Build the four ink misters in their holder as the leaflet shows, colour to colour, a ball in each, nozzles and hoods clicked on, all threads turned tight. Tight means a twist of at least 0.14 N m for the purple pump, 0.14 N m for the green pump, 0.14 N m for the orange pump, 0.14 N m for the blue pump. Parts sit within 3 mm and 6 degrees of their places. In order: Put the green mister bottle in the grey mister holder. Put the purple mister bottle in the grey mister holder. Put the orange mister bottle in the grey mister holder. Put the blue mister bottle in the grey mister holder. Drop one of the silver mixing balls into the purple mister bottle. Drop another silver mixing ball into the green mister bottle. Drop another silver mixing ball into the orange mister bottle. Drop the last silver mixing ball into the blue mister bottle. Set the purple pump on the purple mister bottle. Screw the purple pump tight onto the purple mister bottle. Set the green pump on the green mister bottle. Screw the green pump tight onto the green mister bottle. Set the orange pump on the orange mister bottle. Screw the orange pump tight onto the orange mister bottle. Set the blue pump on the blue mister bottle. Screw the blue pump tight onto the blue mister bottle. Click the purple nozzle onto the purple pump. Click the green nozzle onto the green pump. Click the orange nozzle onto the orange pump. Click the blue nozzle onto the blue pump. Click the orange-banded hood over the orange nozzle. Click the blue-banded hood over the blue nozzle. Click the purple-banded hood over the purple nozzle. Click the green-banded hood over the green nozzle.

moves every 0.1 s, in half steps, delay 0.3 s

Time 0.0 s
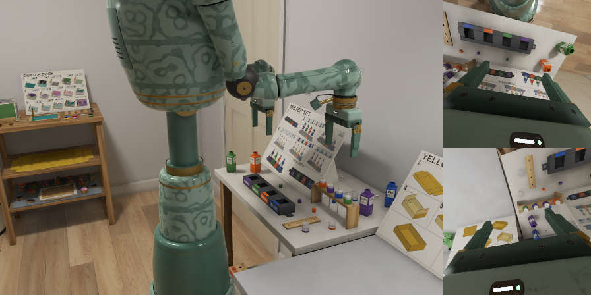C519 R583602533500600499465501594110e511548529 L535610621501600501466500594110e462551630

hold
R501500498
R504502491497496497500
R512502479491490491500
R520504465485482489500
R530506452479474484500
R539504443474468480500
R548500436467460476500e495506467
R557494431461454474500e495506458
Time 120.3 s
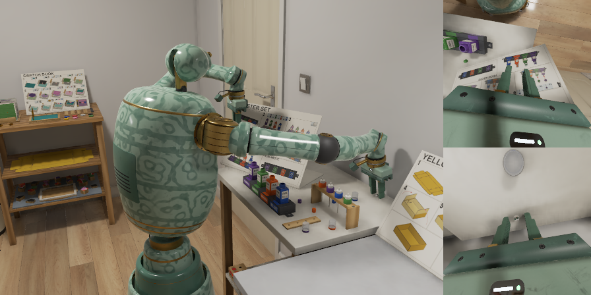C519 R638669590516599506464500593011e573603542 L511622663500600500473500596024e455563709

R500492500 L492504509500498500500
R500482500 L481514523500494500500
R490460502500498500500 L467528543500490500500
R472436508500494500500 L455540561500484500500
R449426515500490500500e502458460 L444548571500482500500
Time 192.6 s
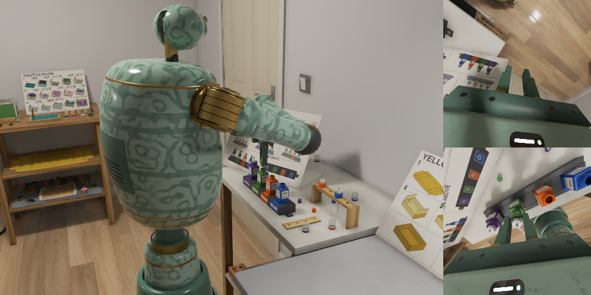C519 R534640606498600500510500401024e559593539 L481628682500600499432500573024e408567677

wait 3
R496514499
R493528499
R496524499
R498510499
R500504500
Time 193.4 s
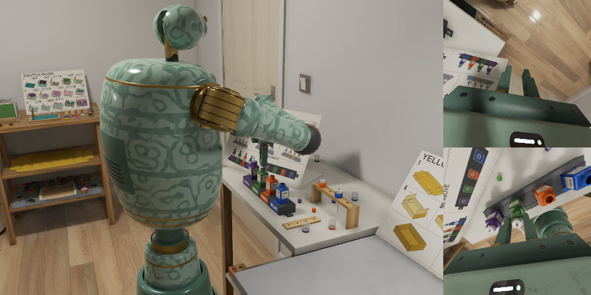C519 R533643606498600500510500401024e557595539 L481628682500600499432500573024e408567677

R498504499
R498504499
hold
R500502500
R500504500
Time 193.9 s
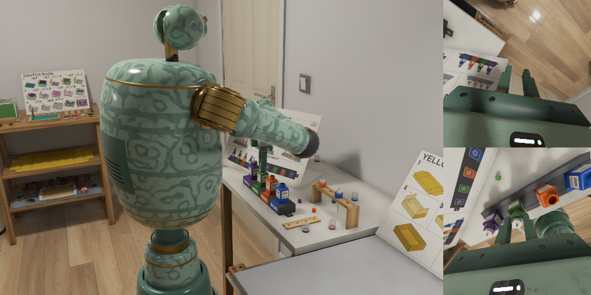C519 R533645606498600500510500401024e557596538 L481628682500600499432500573024e408567677

R500506500e494512498
R501508498
hold
hold
R498496499
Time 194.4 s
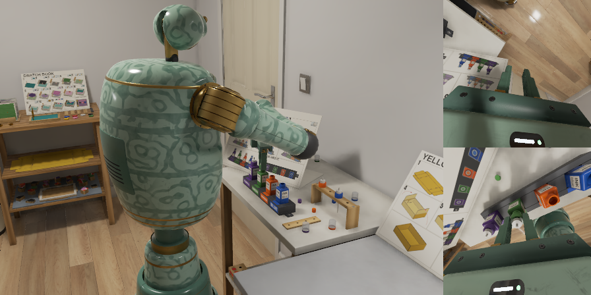C519 R533645606499600500510500401024e556598538 L481628682500600500432500573024e409567677

R498482499
R500470500
R498470499
R498482499
hold
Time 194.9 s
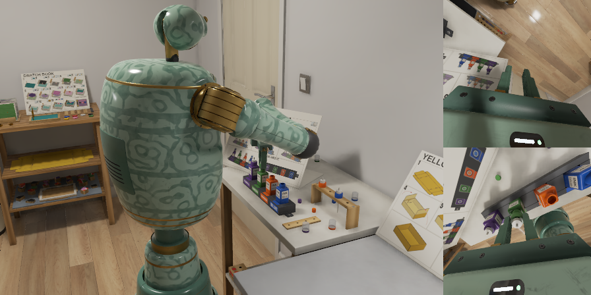C519 R533642606498600500510500401024e557595539 L481628682500600499432500573024e409567677

hold
hold
hold
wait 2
R504514498
R507526498
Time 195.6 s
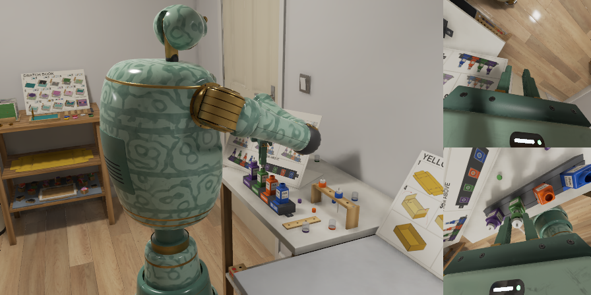C519 R533640606498600500510500401024e558594539 L481628682500600499432500573024e408567677

R507522498
R503512500
hold
R498502499
R498502499
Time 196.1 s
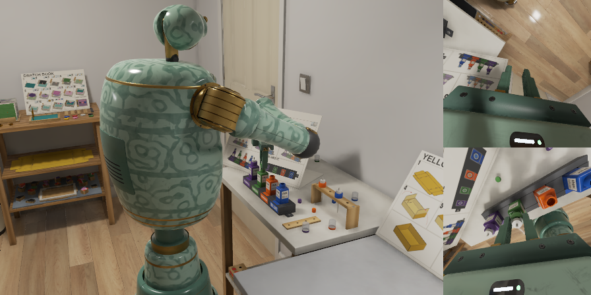C519 R534644606498600500510500401024e557597538 L481628682500600499432500573024e408567677

R500504500
R500504500
R500504500
R500506500
R500508500
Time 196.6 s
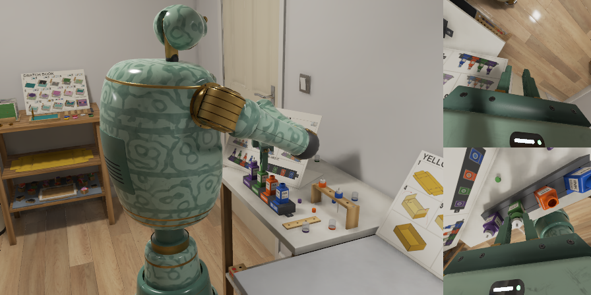C519 R534645606498600500510500401024e557597538 L481628682500600499432500573024e408567677

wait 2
R501496498
R500482497
R498472499
R498470499
R498480499
hold
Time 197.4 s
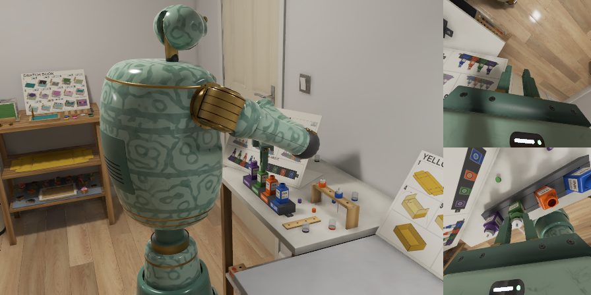C519 R534643606498600500510500401024e558595538 L481628682500600499432500573024e409567677

hold
hold
hold
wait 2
R494514501
R489528501
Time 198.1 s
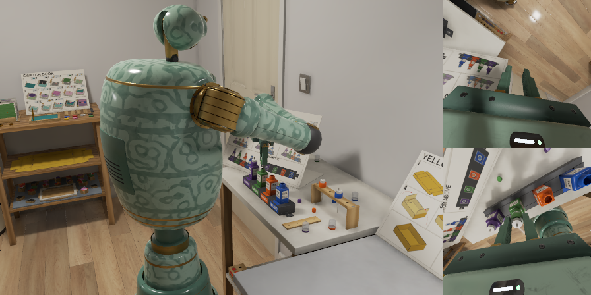C519 R534640606498600500510500401024e559593539 L481628682500600499432500573024e408567677

R492524501
R497510500
R500504500
R498504499
hold
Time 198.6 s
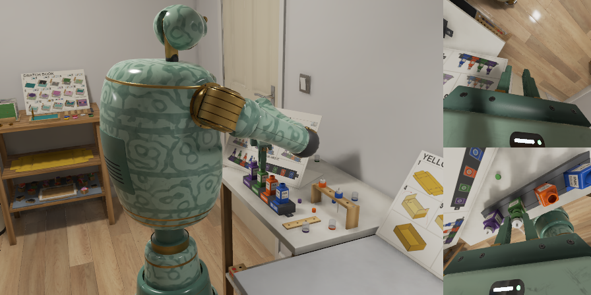C519 R533644606498600500510500401024e557596539 L481628682500600499432500573024e408567677

R501502498
R501504498e495510496
R500504500
R498506499
R498508499
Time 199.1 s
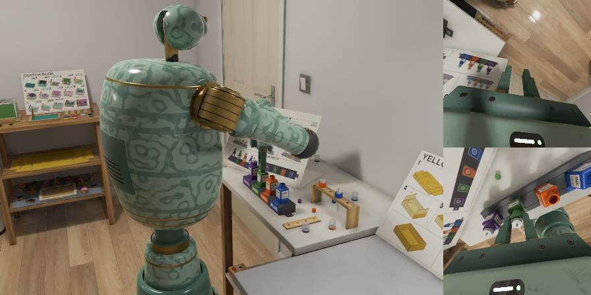C519 R533645606498600500510500401024e556597538 L481628682500600499432500573024e408567677

hold
hold
R498496499
R498484499
R500472500
R500470500
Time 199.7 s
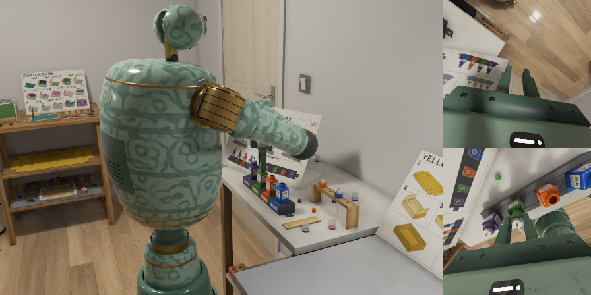C519 R533645606498600500510500401024e556597538 L481628682500600499432500573024e409567677

R498480499
hold
hold
hold
hold
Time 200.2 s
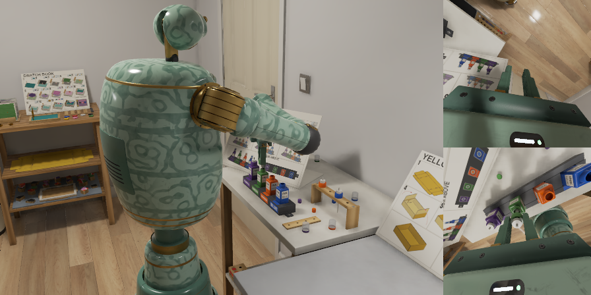C519 R533640606498600500510500401024e558594539 L481628682500600499432500573024e408567677

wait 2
R503514500
R506526499
R504522498
R501512498
hold
R500502500
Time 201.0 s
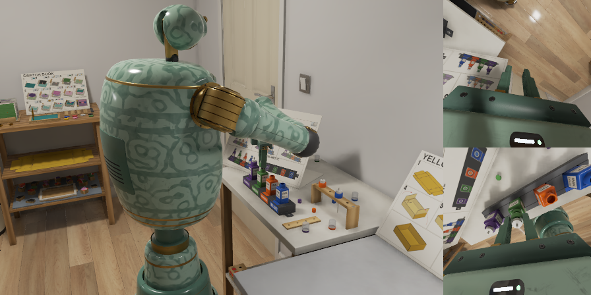C519 R533644606498600500510500401024e557596538 L481628682500600499432500573024e408567677

R500502500
R498504499
R498504499
R500504500
R500504500
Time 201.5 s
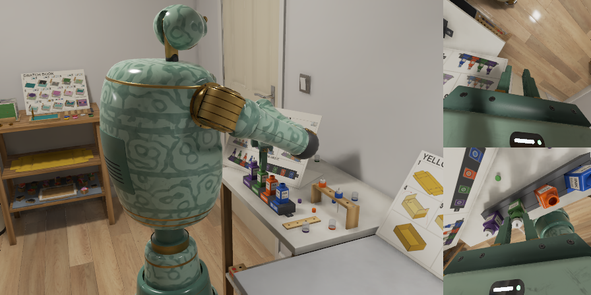C519 R533645606498600500510500401024e556597538 L481628682500600499432500573024e408567677

R500504500
hold
R500502497
hold
hold
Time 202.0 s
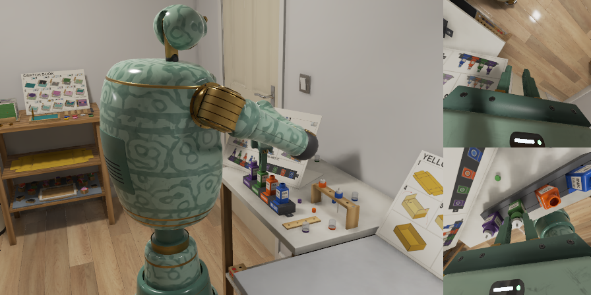C519 R533647606498600500510500401024e556598538 L481628682500600499432500573024e408567677

hold
R500500500
R500500500500522500500
R498500499500562500500
R498500499499590502500e506492499
R500500500499598502500
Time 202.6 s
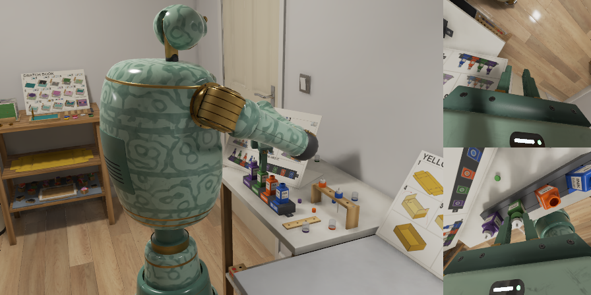C519 R533647606498600500498500400024e556598538 L481628682500600499432500573024e408567677

R500500500499600502500
R498500499499600502500
R498500499499600502500e504490501
R498500499497600503500
R498500499497600503500
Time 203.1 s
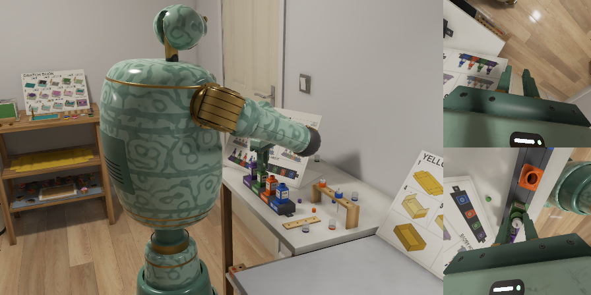C519 R533647606499600501425499434024e558594538 L481628682500600499432500573024e409567677

R498500499497598503500
R498500499497600503500
R497500497499602504500e504490501
R496500499499602504500
R496500499499600504500
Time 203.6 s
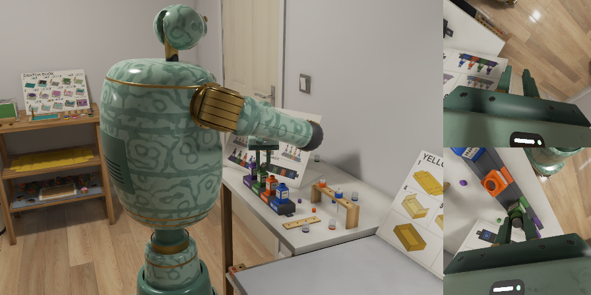C519 R534647606499600500402499520024e560590539 L481628682500600499432500573024e409567677

R497500500499600502500
R497500500499602502500e504490501
R498498499500600503500
R498498499500600503500
R500498500500578503500
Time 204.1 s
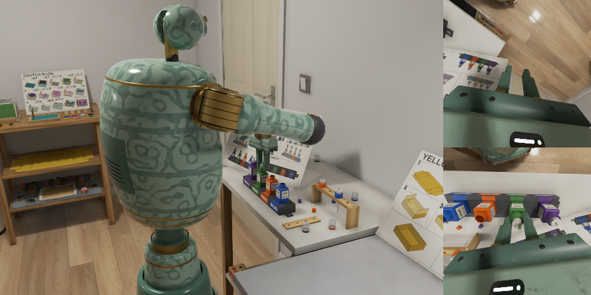C519 R533647606499600499458500591024e561586540 L481628682500600499432500573024e409567677

R499498502500538503500
hold
hold
R498498499501500498510
hold
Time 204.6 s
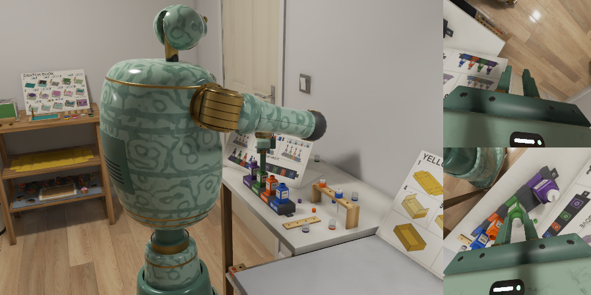C519 R533647606498600500511501599024e562583540 L481628682500600500432500573024e408567677

hold
R500500500
R500500500502492501500
R500500500502454501500
R500500500500416500500
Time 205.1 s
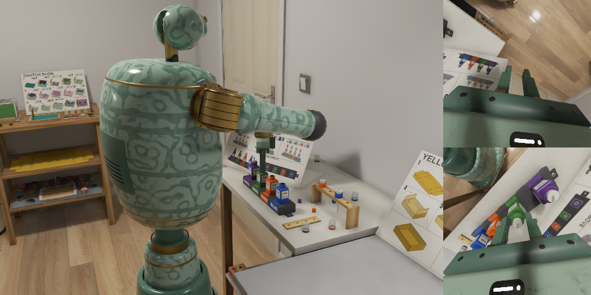C519 R533647606498600500511500599034e562583540 L481628682500600499432500573024e408567677

R501500498501398498500e494518498
R500498497501394498500
R498498499501392498500
R500500500501392498500e493522496
R500500500501392498500
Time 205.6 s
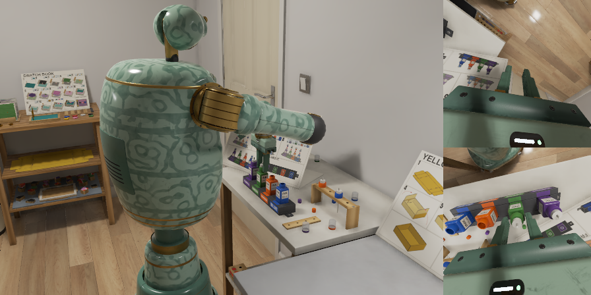C519 R533647606498600500443499582034e561587539 L481628682500600499432500573024e408567677

R498500499501394498500
R498498499501394498500
R498498499503394500500
R500500500503392500500e491520495
R501500498501394498500
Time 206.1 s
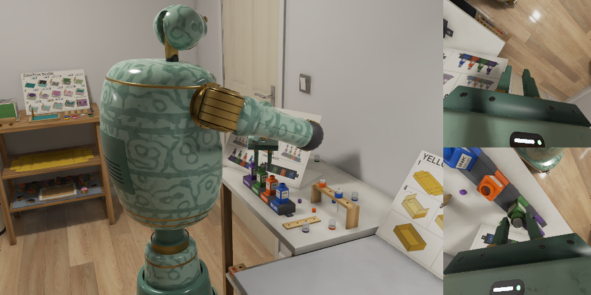C519 R533647606498600500401498487034e560591539 L481628682500600499432500573024e409567677

R501500498503392497500
R498500499503392497500
R500500500501394498500e490520500
R500498500501394498500
R498500499501394498500
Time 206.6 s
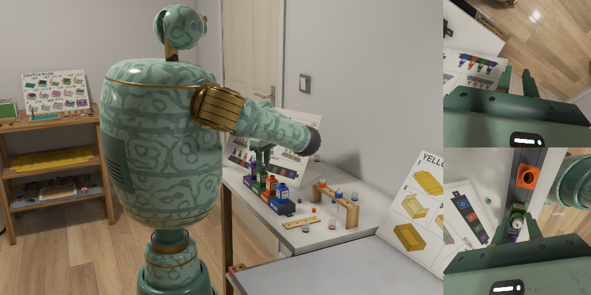C519 R533647606498600500457499410034e558595538 L481628682500600499432500573024e408567677

R498498499501394498500
R498500499501392498500e488518498
R500500500503392500500
R500500500503392500500
R501498498501394498500
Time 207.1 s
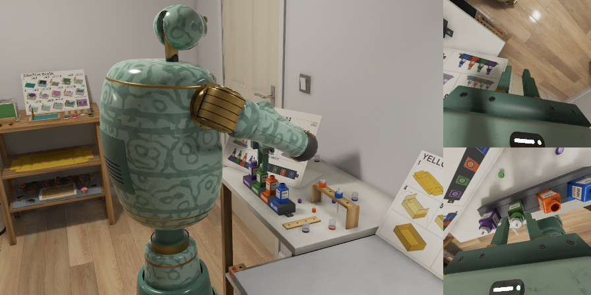C519 R533647606498600500553501415034e555600538 L481628682500600499432500573024e408567677

R498498499501394498500e487516500
R498500499503394500500
R500500500503394500500
R501500498501394498500
R501498498503394497500e487516500
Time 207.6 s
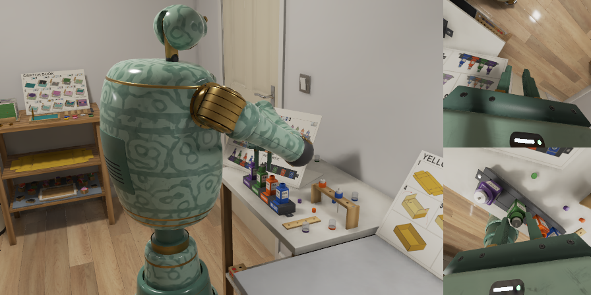C519 R533647606498600500600502498034e552604538 L481628682500600499432500573024e408567677

R498498499503400500500
R498500499500438500500
R500500500500476500500
hold
hold
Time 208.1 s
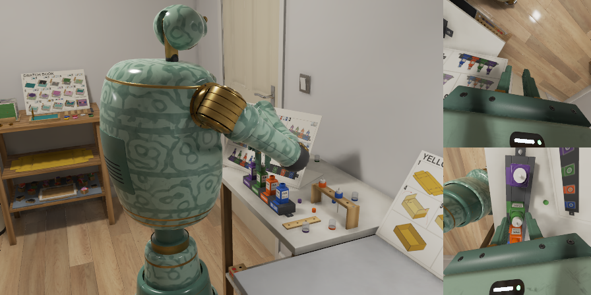C519 R533646606498600500574502567034e550607538 L481628682500600499432500573024e409567677

R498500499500500500465
hold
hold
hold
R500498500500508500500
R500498500500546500500
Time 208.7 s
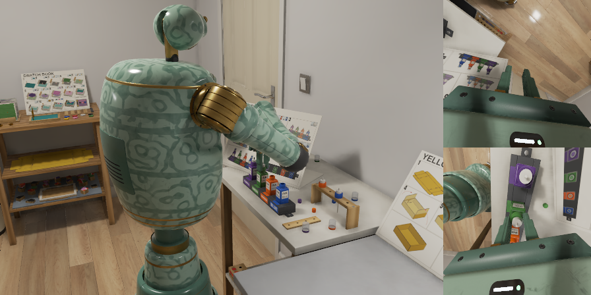C519 R533647606498600500573502569025e549607538 L481628682500600499432500573024e408567677

R500500500500584500500e508492499
R500500500499602502500
R500500500499606502500
R498500499499608502500e508488499
R498500499499608502500
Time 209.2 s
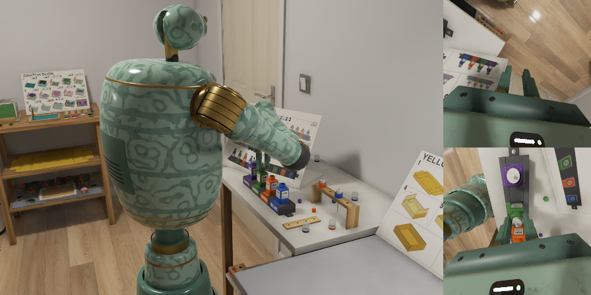C519 R533647606498600500594502533024e551605538 L481628682500600500432500573024e409568677

R498500499499608502500
R498500499499608502500
R498500499497606503500e507488504
R498500499497606503500
R500500500497606503500
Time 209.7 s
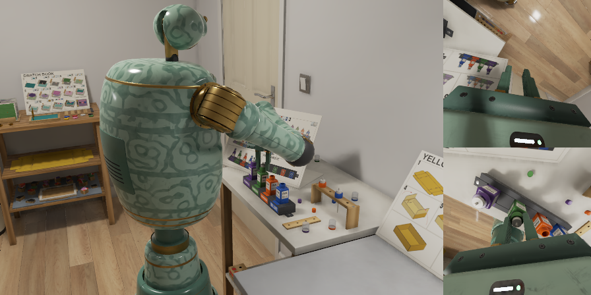C519 R533647606498600501579502439024e554601537 L481628682500600499432500573024e408567677

R500500500499608502500e507488504
R498500499499606502500
R498500499499608502500
R498500499497608503500
R498500499497606503500e505488504
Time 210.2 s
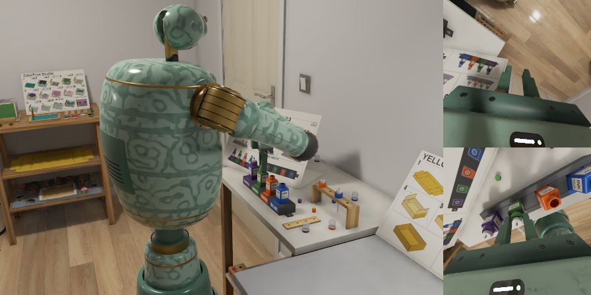C519 R533647606498600500492500400024e557597538 L481628682500600499432500573024e408568677

R498500499497606503500
R498500499497608503500
R498500499497608503500
R497500500497606503500e505488504
R497500500497608503500
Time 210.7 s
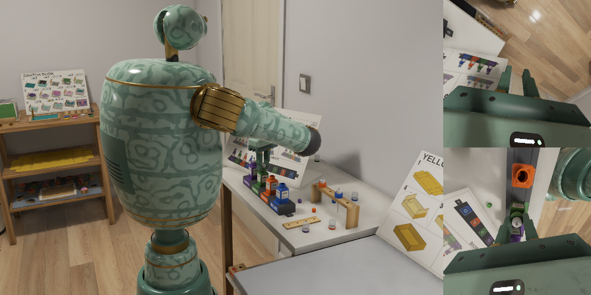C519 R533647606499600500412499452024e559593538 L481628682500600499432500573024e408567677

R496500499500608503500
R497500497500608503500
R498500499499606504500e504490501
R497500500499606504500
R497500500499608502500
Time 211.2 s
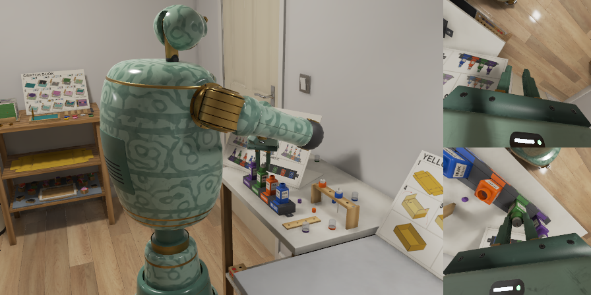C519 R533647606499600500413499549024e561588539 L481628682500600499432500573024e408568677

R497500500499608502500
R497500500500600503500e503490500
R498500499502562501500
R498500499502524501500
hold
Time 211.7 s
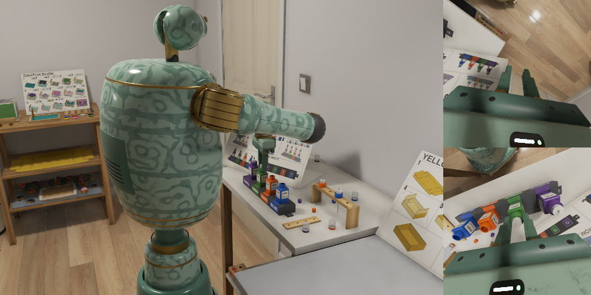C519 R533647606498600499500501600024e562584540 L481628682500600500432500573024e408567677

hold
R500500500500500500510
hold
hold
R500498500
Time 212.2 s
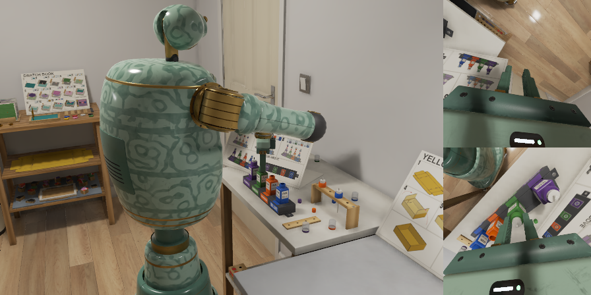C519 R533647606498600500511500599024e562584540 L481628682500600499432500573024e408567677

R500498500502490501500
R498498499502450501500
R498500499501412498500
R500500500501396498500
R500500500501394498500
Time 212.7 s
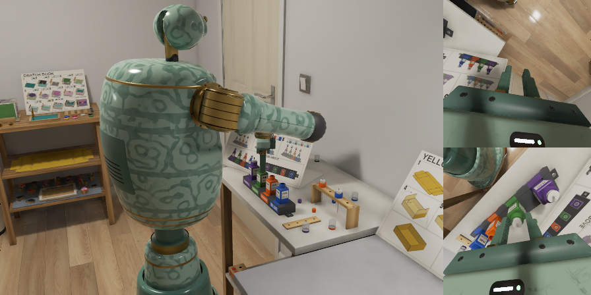C519 R533647606498600500504500600034e562585540 L481628682500600499432500573024e408567677

R500500497501392498500e493522496
R498498499501394498500
R500500500501392498500
R500500500501394498500
R498500499501392498500
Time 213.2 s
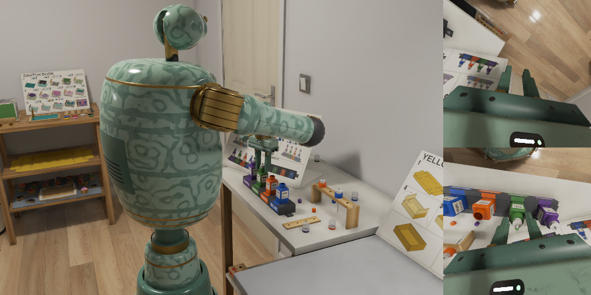C519 R533647606498600500420498560034e560590539 L481628682500600499432500573024e408567677

R500498500503392500500e493520496
R500498500501392498500
R498500499501394498500
R498500499501392498500
R501500498503392500500e490520497
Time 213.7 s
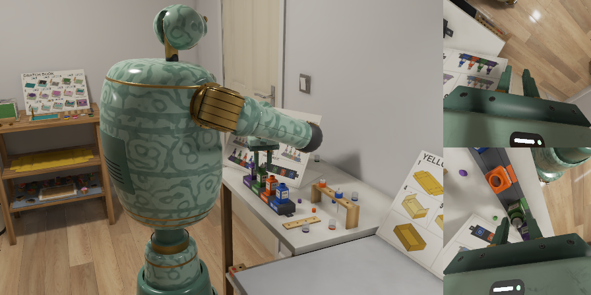C519 R533647606498600500410498457034e558594538 L481628682500600499432500573024e409567677

R501500498503394500500
R500500500503394497500
R500498500503394497500
R498498499501392498500e490516500
R498500499501394498500
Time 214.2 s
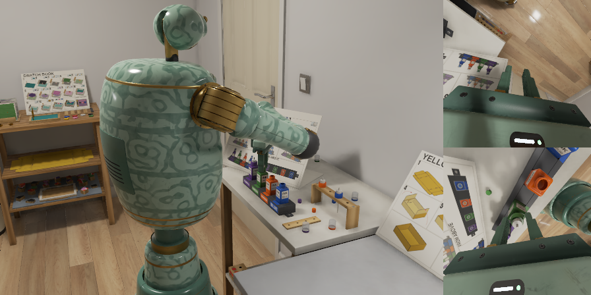C519 R533647606498600500487500401034e556598538 L481628682500600499432500573024e408567677

R500500500501392498500
R500500500503394500500
R498500499503394500500e490518497
R500500497501392498500
R500500500501392498500
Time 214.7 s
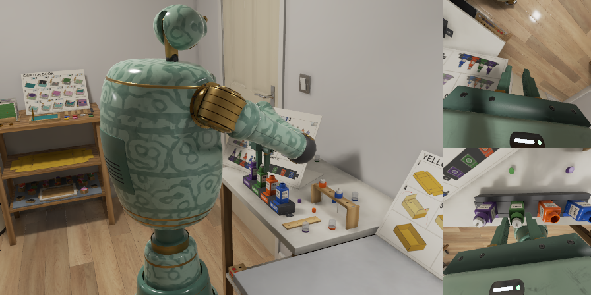C519 R533647606498600500576502435034e554601538 L481628682500600499432500573024e409567677

R500498500503392500500e487516500
R501498498503392500500
R500500497501394498500
R498500499501404498500
R500500500501442498500
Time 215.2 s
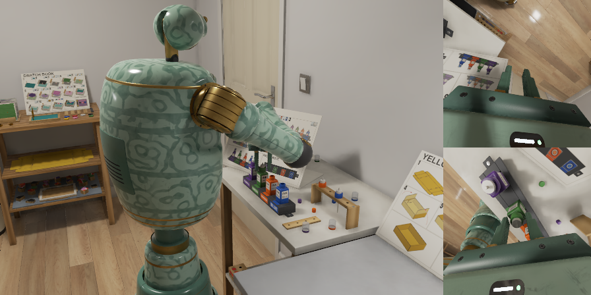C519 R533647606497600500598503520034e551605537 L481628682500600499432500573024e408567677

hold
R498500499500498500500
hold
hold
R500498500500500500465
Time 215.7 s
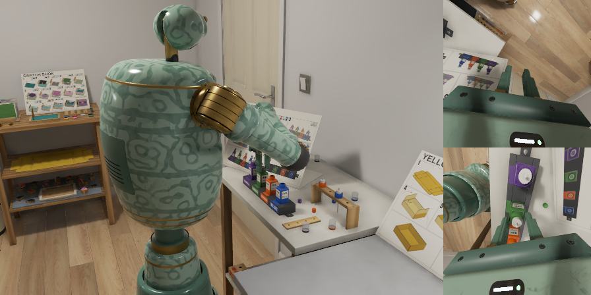C519 R533647606498600500573501568034e550607538 L481628682500600499432500573024e408567677

hold
hold
hold
hold
R500498500500528500500e498502499
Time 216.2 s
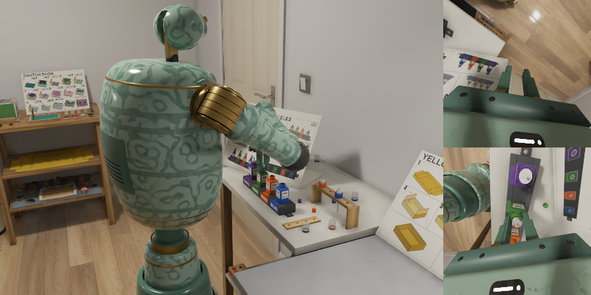C519 R533647606498600500573502568024e550606538 L481628682500600499432500573024e408567677

R500500500500570500500
R500500500500598500500
R500498500499606502500
R500498500499608502500e508490499
R500500500500606500500
R498500499500608500500
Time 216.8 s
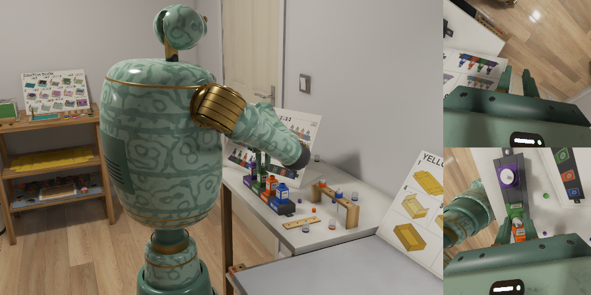C519 R533647606498600500599502512024e552604538 L481628682500600500432500573024e408567677

R498500499499608502500
R500500500499608502500e509488502
R498500499499606502500
R498500499499608502500
R498500499497608503500
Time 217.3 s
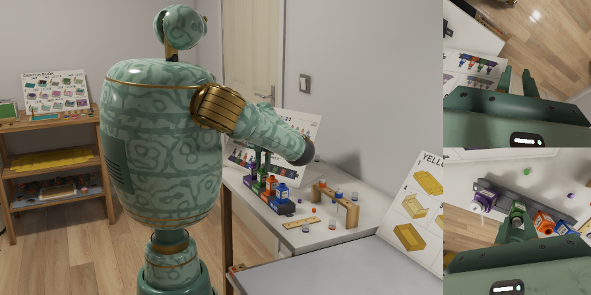C519 R533647606498600500572502430024e554601537 L481628682500600499432500573024e409567677

R498500499497608503500e505488504
R500500500497608503500
R498500499497608503500
R498500499499606502500
R498500499499606502500e506488502
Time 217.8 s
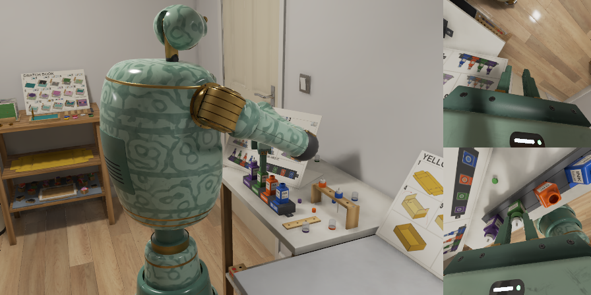C519 R533648606498600500480500402024e557597538 L481628682500600499432500573024e408567677

R498500499497608503500
R498500499497608503500
R498500499497606503500
R498500499497606503500e504490501
R496500499499608504500
